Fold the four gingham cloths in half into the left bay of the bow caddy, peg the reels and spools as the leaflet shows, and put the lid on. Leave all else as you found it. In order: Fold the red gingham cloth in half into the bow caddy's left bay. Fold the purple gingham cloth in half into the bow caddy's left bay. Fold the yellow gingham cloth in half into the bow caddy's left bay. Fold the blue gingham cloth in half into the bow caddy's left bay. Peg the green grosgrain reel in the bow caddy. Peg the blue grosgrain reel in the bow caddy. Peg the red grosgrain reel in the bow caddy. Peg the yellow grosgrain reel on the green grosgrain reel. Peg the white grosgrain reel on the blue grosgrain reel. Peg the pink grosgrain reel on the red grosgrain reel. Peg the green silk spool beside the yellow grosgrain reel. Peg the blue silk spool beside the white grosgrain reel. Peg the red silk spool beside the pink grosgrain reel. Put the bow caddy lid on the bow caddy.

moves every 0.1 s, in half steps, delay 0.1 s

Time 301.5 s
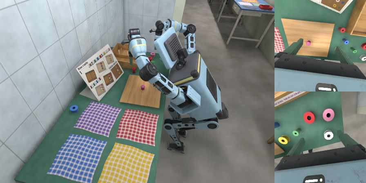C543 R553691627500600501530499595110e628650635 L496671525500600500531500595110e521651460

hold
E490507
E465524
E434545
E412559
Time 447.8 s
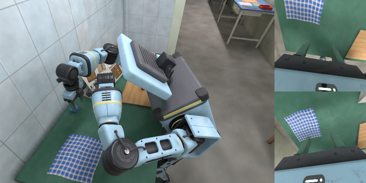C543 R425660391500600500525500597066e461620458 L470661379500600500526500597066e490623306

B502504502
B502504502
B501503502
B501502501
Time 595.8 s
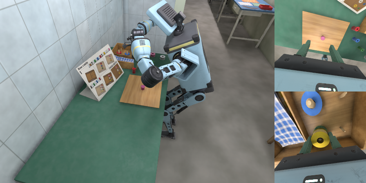C543 R497713630500600500521500598054e557640675 L502660494500600500521500598064e523634426

R501518502
R500516500
R500510500
hold
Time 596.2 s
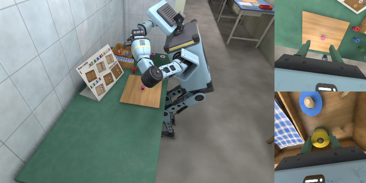C543 R498716630500600500521500598054e557641675 L502659494500600500521500598064e523634426

hold
R500508500498500501511
hold
hold
R498500501
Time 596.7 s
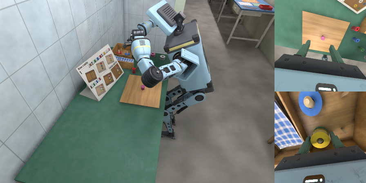C543 R497717630500600500521500598065e557642675 L502660494500600500521500598064e523634426

hold
R500498500
R500492500
R500484500
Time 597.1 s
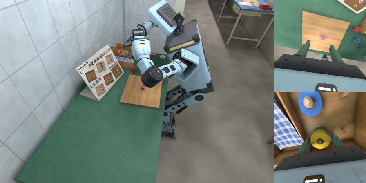C543 R497716630500600500521500598065e557642675 L502660494500600500521500598064e523634426

R500472500
R500460500e507478501
R500452500e506472499
R502448499
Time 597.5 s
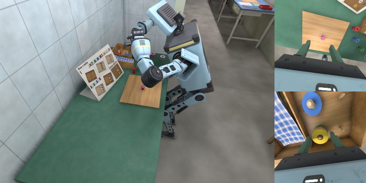C543 R497708630500600500521500598065e558638676 L502660494500600500521500598064e523634426

R517452503500500500504
R541458506
R563472511500500500507
R580486512
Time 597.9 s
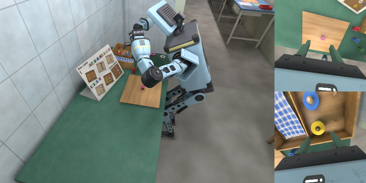C543 R506699631499600500521501598075e566635680 L502660494500600500521500598064e523634426

R587498513501500497505e569502535
R588500515e569508531
R587504517e575514530
R587512522
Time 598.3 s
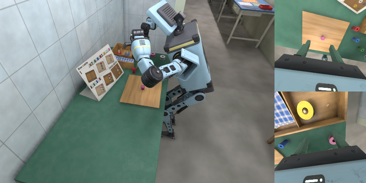C543 R525699635500600500521500598080e582637687 L502660494500600500521500598064e523634426

R580516525
R572518529
R562518525500500500500
R547516519
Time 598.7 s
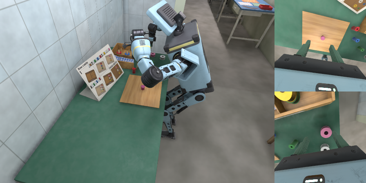C543 R541703640500600500521500598080e599644691 L502660494500600500521500598064e523634426

R530510512
hold
hold
R500500500
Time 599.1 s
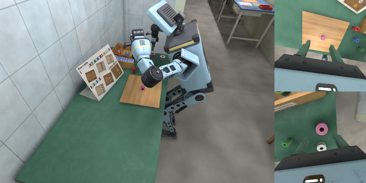C543 R545704642500600500521500598080e604646692 L502660494500600500521500598064e523634426

hold
R500500500 B496501500
B484505500
B469509500
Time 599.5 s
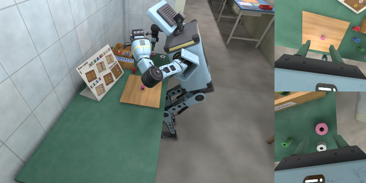C543 R546705641500600500521500598080e607646690 L503660493501600500521500598064e526634424

B458512500
B454513500
B457512500
B469508500
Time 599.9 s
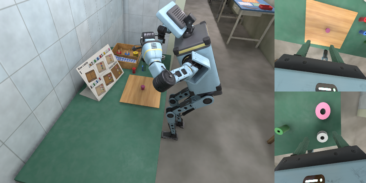C543 R565704631500600500521500598080e624646681 L522659483500600500521500598064e543634415

B486504500
hold
hold
hold
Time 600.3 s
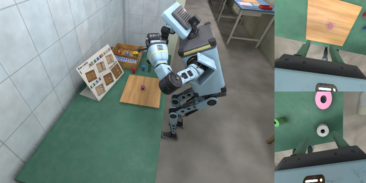C543 R567704630500600500521500598080e627646679 L524660482500600500521500598064e546634413

hold
hold
hold
hold
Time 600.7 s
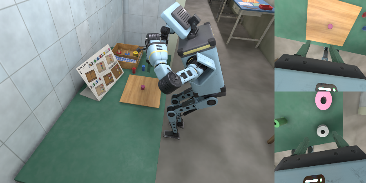C543 R568704630500600500521500598080e627646679 L524660482500600500521500598064e546634413

R503508501
R507518501
R508528503
R511534504
